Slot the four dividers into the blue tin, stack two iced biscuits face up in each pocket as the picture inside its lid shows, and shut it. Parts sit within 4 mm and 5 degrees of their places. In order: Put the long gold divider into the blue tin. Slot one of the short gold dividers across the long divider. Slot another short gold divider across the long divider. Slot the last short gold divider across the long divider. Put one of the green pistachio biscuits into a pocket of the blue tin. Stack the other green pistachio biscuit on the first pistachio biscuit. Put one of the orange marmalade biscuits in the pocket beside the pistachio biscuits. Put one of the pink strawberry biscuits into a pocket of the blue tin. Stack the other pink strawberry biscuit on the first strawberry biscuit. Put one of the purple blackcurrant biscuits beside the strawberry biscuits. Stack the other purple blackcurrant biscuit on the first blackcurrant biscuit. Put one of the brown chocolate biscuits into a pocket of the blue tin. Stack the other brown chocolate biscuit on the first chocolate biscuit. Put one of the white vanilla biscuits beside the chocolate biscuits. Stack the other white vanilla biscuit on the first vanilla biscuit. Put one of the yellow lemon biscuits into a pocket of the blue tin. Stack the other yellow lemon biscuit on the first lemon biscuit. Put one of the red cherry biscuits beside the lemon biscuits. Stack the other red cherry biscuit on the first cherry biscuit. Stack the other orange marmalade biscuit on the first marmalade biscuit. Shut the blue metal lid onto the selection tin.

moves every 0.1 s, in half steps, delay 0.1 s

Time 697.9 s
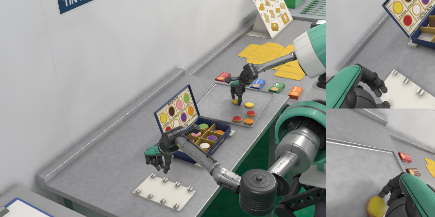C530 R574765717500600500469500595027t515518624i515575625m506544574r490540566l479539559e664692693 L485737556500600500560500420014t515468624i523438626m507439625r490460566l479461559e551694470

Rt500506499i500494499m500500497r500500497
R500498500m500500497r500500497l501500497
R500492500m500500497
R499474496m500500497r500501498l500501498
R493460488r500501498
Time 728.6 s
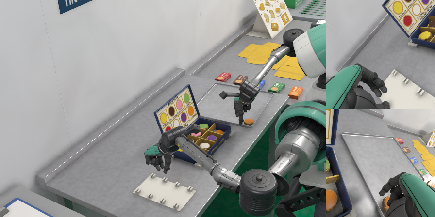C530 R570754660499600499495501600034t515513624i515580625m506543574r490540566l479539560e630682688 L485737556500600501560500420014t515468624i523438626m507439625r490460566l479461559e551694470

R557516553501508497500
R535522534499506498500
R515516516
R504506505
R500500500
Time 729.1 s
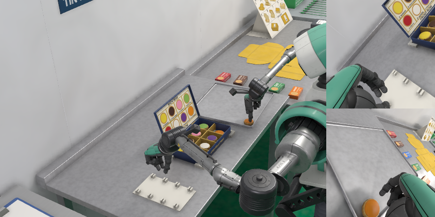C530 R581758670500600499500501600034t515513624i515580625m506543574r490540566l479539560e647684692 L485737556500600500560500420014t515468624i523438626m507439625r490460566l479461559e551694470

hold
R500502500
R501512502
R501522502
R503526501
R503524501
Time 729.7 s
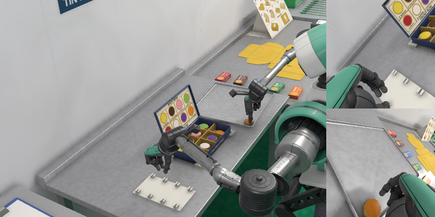C530 R581760670500600500500500600034t515513624i515580625m506543574r490540566l479539560e646685693 L485737556500600500560500420014t515468624i523438626m507439625r490460566l479461559e551694470

R501514502
R500504500
hold
hold
R500504500t500505500i500494500
R500510500t500510500i500490500
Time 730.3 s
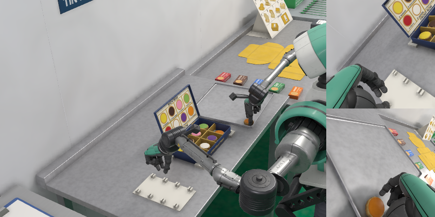C530 R581764670500600500500500600033t515514624i515580625m506543574r490540566l479539560e646687693 L485737556500600500560500420014t515468624i523438626m507439625r490460566l479461559e551694470

Rt500504500i500496500m500500499r500500499l500500499
Rt500505499i500496499m500500497r500500497l500500497
Rt501506499i501494499
Rm500500497r500500497
R500496500m500500497r500500497l501501498
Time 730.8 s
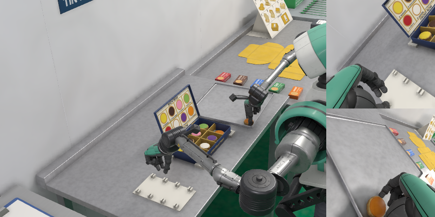C530 R581765670500600500500500600025t515519624i515574625m506544571r490540563l479539557e646687693 L485738556500600500560500420014t515468624i523438626m507439625r490460566l479461559e551694470

R498490501m500500497l501501498
R495474498m500500497r500501498l500501498e497486497
R488458492500498500500l500500498e495476498
R460454475500490500500
R428460459502482499500r500501499l500500499
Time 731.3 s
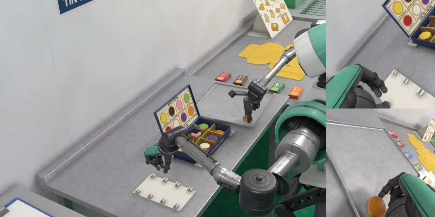C530 R579759669500600500499500600025t515519624i516574625m506544567r490540560l479540554e645684692 L485738556500600500560500420014t515468624i523438626m507439625r490460566l479461559e551694470

R404468447502476499500
R398478443500474500500
R400486443498474501500
R408492446500476500500
R425498456500482500500
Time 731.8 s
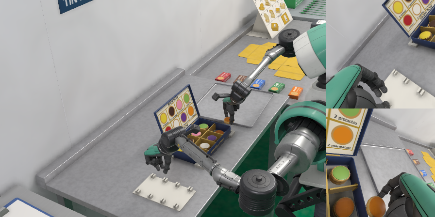C530 R555752656501600500477500597025t515519624i516574625m506544567r490541559l478540553e625681685 L485738556500600500560500420014t515468624i523438626m507439625r490460566l479461559e551694470

R447504469499486503500
R473504485499492503500
R490502495
hold
hold
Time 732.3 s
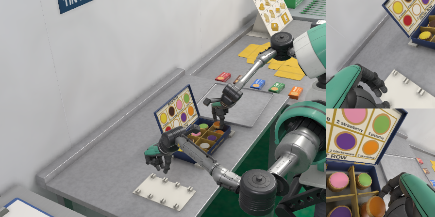C530 R545753650501600500469500595025t515519624i516574625m506544567r490541559l478540553e615681680 L485737556500600500560500420014t515468624i523438626m507439625r490460566l479461559e551694470

hold
hold
R503500501
hold
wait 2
R500516500
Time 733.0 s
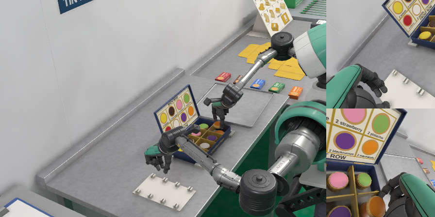C530 R545753650500600500469500595025t515519624i516574625m506544567r490541559l478540553e615681680 L485737556500600500560500420014t515468624i523438626m507439625r490460566l479461559e551694470

R503534501
R503542501
R503536501t500504500i500497500
R500522500t500501500i500499500
R500510500t500499500i500501500
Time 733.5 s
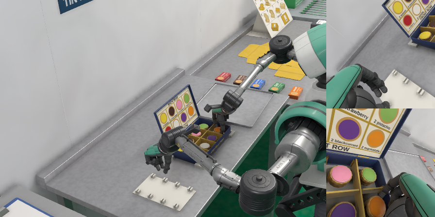C530 R546761650500600500469500595025t515519624i515575625m506544567r490541559l478540553e614685680 L485738556500600500560500420014t515468624i523438626m507439625r490460566l479461559e551694470

Rt500498500i500501500
Ri500502500
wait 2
R501476502
R498448501500498500500t500502500i500499500m500500507r500499507l501499506
R480424497500492500500t500505500i500495500r500499506
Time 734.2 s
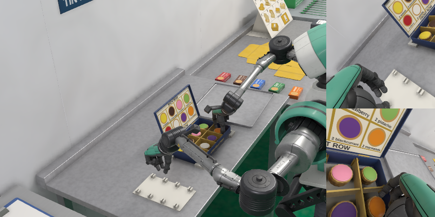C530 R546760650500600500469500595028t515517624i515576625m506544567r490541559l478540553e614685680 L485738556500600500560500420014t515468624i523438626m507439625r490460566l479461559e551694470

R461414494500486500500t500506499i500494499m500500502r500500502l500500502
R445406492500480500500t500502500i500499500m500500502r500500501l500500502
R437404493500476500500t500498500i500502500r500500501
R432406497500474500500l500500501
R430408502500474500500
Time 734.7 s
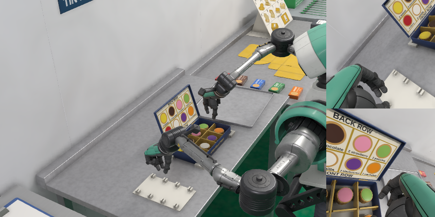C530 R535738649500600500457500590022t515521624i515573625m506543574r490540565l479539559e614675677 L485737556500600500560500420014t515468624i523438626m507439625r490460566l479461559e551694470

R427410505500474500500
R424412508500472500500l500499500
R420418514501468502500
R419428519499466503500
R426444520499464503500
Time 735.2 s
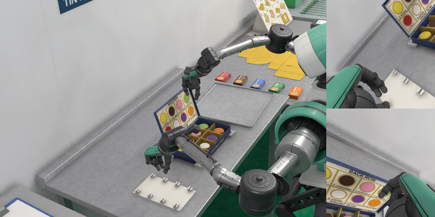C530 R515715651501600500435501576025t515519624i515574625m506543574r490540566l478539559e608669670 L485737556500600500560500420014t515468624i523438626m507439625r490460566l479461559e551694470

R438462518501462502500
R455488511501460502500
R470514505501460502500
R484544504501468502500
R491564504499478503500
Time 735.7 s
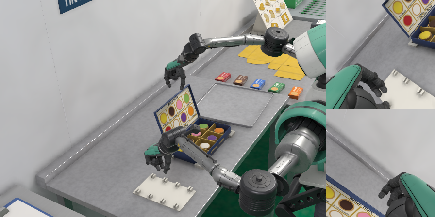C530 R501708654501600500413501550025t515519624i515574625m506543574r490540566l478539559e603671666 L485738556500600500560500420014t515468624i523438626m507439625r490460566l479461559e551694470

R494564502499488503500
R498554501500494500500
R500532500500498500500
hold
hold
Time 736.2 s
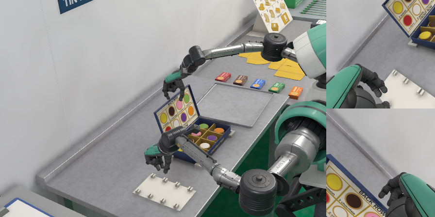C530 R499721654501600500408501539025t515519624i515574625m506543574r490540566l478539559e604677669 L485738556500600500560500420014t515468624i523438626m507439625r490460566l479461559e551694470

hold
R521496487t500505500i500496500
R542492475
R557492465i500496500
R564496460t500503500i500501500e536480527
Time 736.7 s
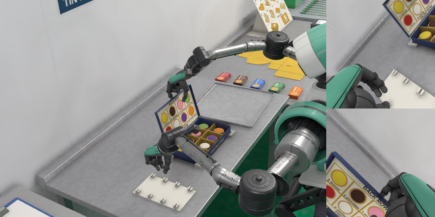C530 R504721651500600500408500539019t515523624i516571625m506543574r490540566l478539559e607676671 L485738556500600500560500420014t515468624i523438626m507439625r490460566l479461559e551694470

R567506457i500497500m500500499
R565516457t500504499i500494499m500500497r500500497l501501498
R561528459
R556536463m500500497r500500497l501500497
R555546465501500502500t500502500i500498500m500500497r500500497l500500498
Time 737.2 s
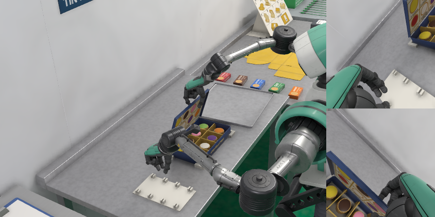C530 R521725640500600500408500539012t515527623i516566624m506543571r490540563l479540557e615674678 L485738556500600500560500420014t515468624i523438626m507439625r490460566l479461559e551694470

R550550468504500505500t500498501i500502501m500500503r500500503l500500503
R541546473509500512500i499503501m500500502r500501503l500500503
R532538479514500518500t499496501i499504501m500500502l500500502
R527534481514500520500t500498500m500501502r500500502l500500501
R524534484515500522500t500498500i500502500
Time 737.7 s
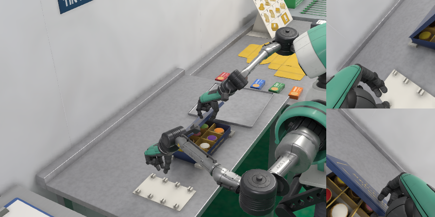C530 R532736633489599508409487539016t515525624i515569626m507543572r490541565l479539559e619677681 L485738556500600500560500420014t515468624i523438626m507439625r490460566l479461559e551694470

R523536487515500522500
R520538486515500522500t500498500i500501499
R516540487515500522500i500501500
R515540490515500522500t500499500
R512534493512500519500
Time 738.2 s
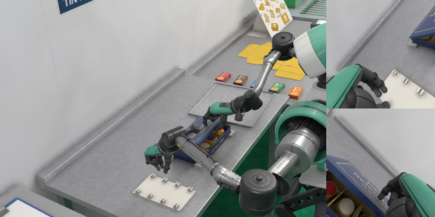C530 R536746630470593521414464535021t515522624i515571625m507544574r490540566l479539560e617682681 L485737556500600500560500420014t515468624i523438626m507439625r490460566l479461559e551694470

R510526494510500515500e483512490
R505514496
R502504499
R500500500500500500500t500501500
hold
R502500499
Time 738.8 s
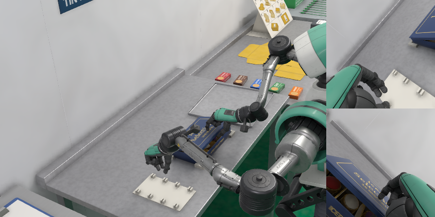C530 R538750629461588526418454533021t515522624i515571626m507544574r490540566l479539560e614685679 L485738556500600500560500420014t515468624i523438626m507439625r490460566l479461559e551694470

R507502495501500502500e494492496
R513504490t500498500i500502500e490482491
R513510489503500503500e480472482
R510514492504500505500e470458469
R507522495504500505500t500499500e465460460
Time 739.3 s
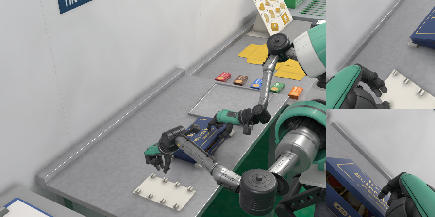C530 R540752628459587527418452532024t515520624i515573626m507544574r490540566l479539560e611682677 L485737556500600500560500420014t515468624i523438626m507439625r490460566l479461559e551694470

R502522499504500505500e466462457
R502524499504500505500e465470454
R502524499504500505500t500501500e468478457 Le500498500
R505520496504500505500e473488463
R509510494502500506500e481492473
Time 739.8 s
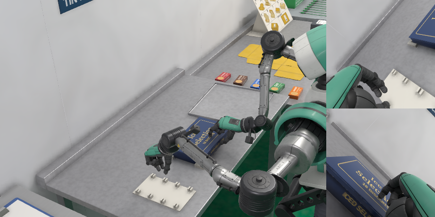C530 R540757628455584530421447530025t515519624i515573626m507544574r490540566l479539560e603674666 L485737556500600500560500420014t515468624i523438626m507439625r490460566l479461559e551695470

hold
hold
R500500500
hold
hold
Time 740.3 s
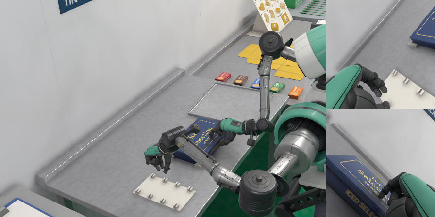C530 R541759627453583531422445530024t515520624i515574626m507544574r490540566l479539560e600673663 L485737556500600500560500420014t515468624i523438626m507439625r490460566l479461559e551694470

hold
R499500498
hold
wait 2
R509484494499500498500
R515466490499502496500i500500499
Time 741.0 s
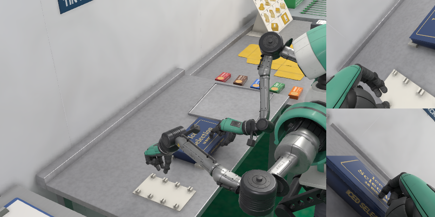C530 R541759627453583531422445530024t515520624i515574626m507544574r490540566l479539560e600673663 L485737556500600500560500420014t515468624i523438626m507439625r490460566l479461559e551694470

R515442494493504492500
R509426505487508488500
R512416530483510483500i500500501
R519418553482510481500
R524424568482510481500
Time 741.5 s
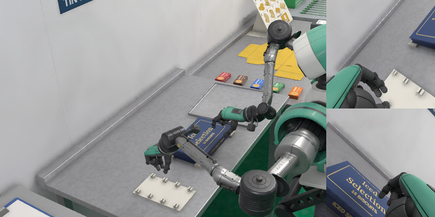C530 R545744628462589526419455538024t515520624i515574625m507544574r490540566l479539560e611662669 L485738556500600501560500420014t515468624i523438626m507439625r490460566l479461559e551694470

R527430575485510482500
R526434576485508484500
R523440570485508484500
R520452557489508487500
R514464540493506492500
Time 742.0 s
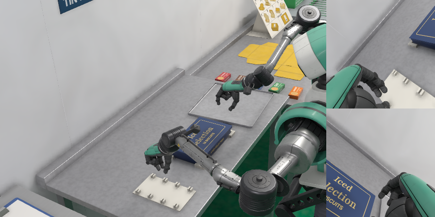C530 R552727646478597515418474550024t515520624i515574626m507544574r490540566l479539560e641655682 L485737556500600501560500420014t515468624i523438626m507439625r490460566l479461559e551694470

R506482521496502495500
hold
hold
R500500500
hold
